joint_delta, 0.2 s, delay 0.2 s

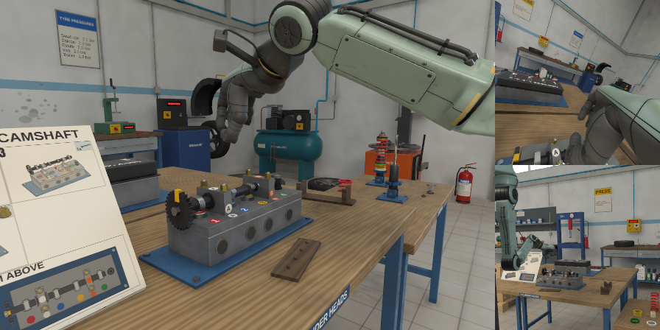R joints -34 -4 121 -33 -69 53, 555 202 1092, 38 16 -91, 90 -29 33, 16, tips 22 31 128, 23 81 130, 8 52 90, -13 49 79. Torso joints 827. Camera 11 483 1138, 84 -52 -17, -53 -85 -1

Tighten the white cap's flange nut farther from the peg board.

done
